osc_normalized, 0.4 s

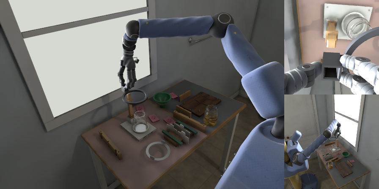R 827 122 312, -4 25 -97, -99 -12 1, 25, tips 0 -24 176, 15 23 178, -15 23 178. Base. Camera -103 580 880, 72 -44 -53, -56 -83 -7

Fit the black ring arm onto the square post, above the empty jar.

[0.021, -0.106, -0.135, -0.007, 0.027, 0.010, 0.86, 0.000, 0.000, 0.000, 0.000, 0.000, 0.000, 0.000, 0.000, 0.000, 0.000, 0.000, 0.000]
